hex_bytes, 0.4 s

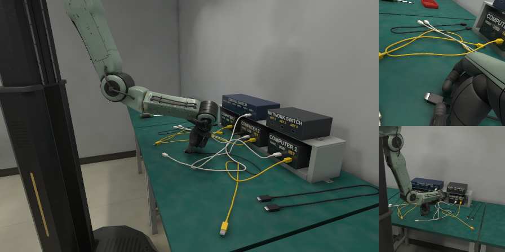R 0 397 896, -37 92 9, 32 4 95, 14, tips 22 33 128, 23 80 131, 8 52 89, -13 49 80. Base. Camera 1211, -1 30 95, 100 2 0

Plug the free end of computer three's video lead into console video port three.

7DA8128F08287DF7B3E06800800800800800800800800800800800800800800800
